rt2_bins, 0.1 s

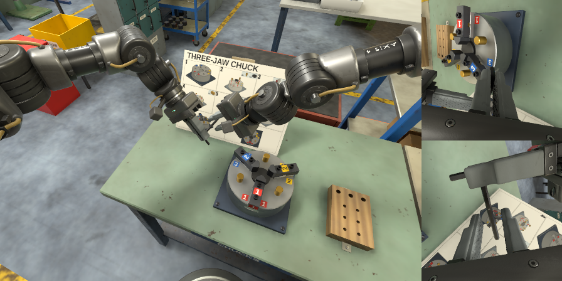R 545 -18 200, 40 59 -70, 39 58 71, 26. L 503 18 192, -40 -58 -71, 39 60 -70, 5. Base. Camera 126 0 646, 62 0 -78, -1 -100 0

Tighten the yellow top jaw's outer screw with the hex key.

0 126 126 131 128 128 128 195 128 128 128 128 128 128 255 128 128 128
